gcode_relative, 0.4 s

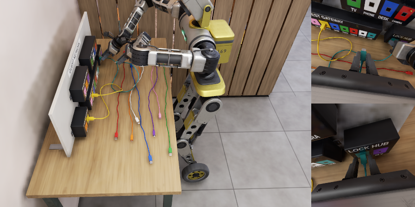R 558 -270 59, 70 -7 -71, -9 -100 0, 28. L 453 -105 134, 70 -7 -71, -11 -99 0, 16. Base. Camera 403 1137 1039, -9 -69 -72, -99 13 0

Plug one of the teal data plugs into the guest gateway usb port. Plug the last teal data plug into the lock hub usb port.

T1 G91 G1 X-24.4 Y0.0 Z21.5
T2 G91 G1 X22.7 Y-20.9 Z-53.0 A0.0 B0.0 C0.0 S0.0
